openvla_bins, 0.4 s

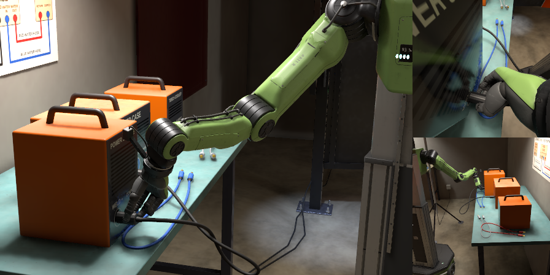R -173 178 1336, -54 84 -2, 27 19 94, 19, tips 12 31 124, 24 65 125, 7 65 125, -11 43 56. Base. Camera 588, 1 -96 -27

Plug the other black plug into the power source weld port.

134 129 126 128 128 128 12 128 128 128 128 127 128 128 128 128 128 128 128 128 128 128
